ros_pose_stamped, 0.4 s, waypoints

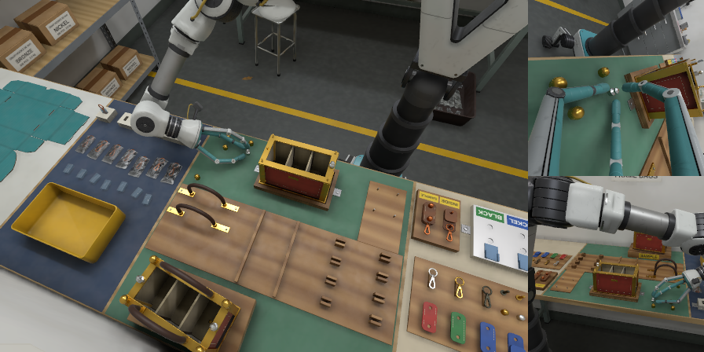R 352 -422 17, -41 77 -50, 65 63 43, 24, tips 0 -19 200, 16 9 200, -15 9 199. Base. Camera 773 -84 740, -44 -28 -86, -49 87 -4
pose: {position: {x: 0.3516, y: -0.4218, z: 0.0174}, orientation: {x: -0.240, y: -0.831, z: -0.360, w: 0.349}}
gripper: {position: 0.0240}
thumb: {thumb_x: 0.0000, thumb_y: -0.0189, thumb_z: 0.1996}
index: {index_x: 0.0160, index_y: 0.0089, index_z: 0.1997}
middle: {middle_x: -0.0155, middle_y: 0.0089, middle_z: 0.1992}
base: {forward: 0.0000, left: 0.0000, turn_left: 0.000}

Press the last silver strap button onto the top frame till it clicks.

pose: {position: {x: 0.3516, y: -0.4218, z: 0.0177}, orientation: {x: -0.245, y: -0.852, z: -0.334, w: 0.321}}
gripper: {position: 0.0266}
thumb: {thumb_x: 0.0000, thumb_y: -0.0196, thumb_z: 0.1997}
index: {index_x: 0.0173, index_y: 0.0095, index_z: 0.1998}
middle: {middle_x: -0.0167, middle_y: 0.0097, middle_z: 0.1992}
base: {forward: 0.0000, left: 0.0001, turn_left: 0.000}
